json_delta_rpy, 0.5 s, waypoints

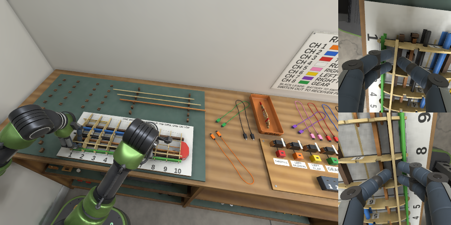R 451 -319 65, -5 1 -100, -98 -21 5, 9, tips 0 -14 146, 12 13 147, -12 12 147. L 386 -26 68, -6 1 -100, 98 21 -5, 7, tips 0 13 146, 12 -11 147, -12 -11 147. Base. Camera 224 -458 650, 59 17 -79, 33 -94 4

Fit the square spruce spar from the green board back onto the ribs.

{"right": {"position": {"x": 16.4, "y": 0.1, "z": 25.1}, "grip": 0.06, "thumb": {"thumb_x": 0.0, "thumb_y": 0.5, "thumb_z": 0.0}, "index": {"index_x": 0.0, "index_y": -1.0, "index_z": -0.3}, "middle": {"middle_x": 0.0, "middle_y": -0.1, "middle_z": 0.0}}, "left": {"position": {"x": 17.6, "y": -2.5, "z": 21.0}, "grip": 0.06, "thumb": {"thumb_x": 0.0, "thumb_y": -0.1, "thumb_z": 0.0}, "index": {"index_x": 0.0, "index_y": -0.3, "index_z": 0.0}, "middle": {"middle_x": 0.0, "middle_y": -0.7, "middle_z": 0.0}}}
